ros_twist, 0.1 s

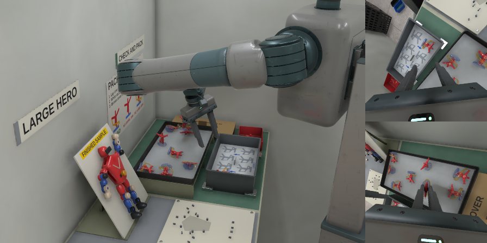R 630 -194 167, 1 43 -90, 48 -80 -37, 13. L 455 -95 168, -21 -24 -95, 40 86 -31, 61. Base. Camera -278 1175 907, 51 -75 -41, -82 -57 2

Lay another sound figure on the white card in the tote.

right_twist: {linear: {x: -0.041, y: 0.022, z: 0.021}, angular: {x: 0.43, y: -0.68, z: 1.09}}
right_gripper: {position: 0.010}
left_twist: {linear: {x: 0.125, y: -0.007, z: 0.053}, angular: {x: -0.71, y: -0.10, z: -1.12}}
left_gripper: {position: 0.061}
cmd_vel: {linear: {x: 0.000, y: 0.000}, angular: {z: 0.00}}
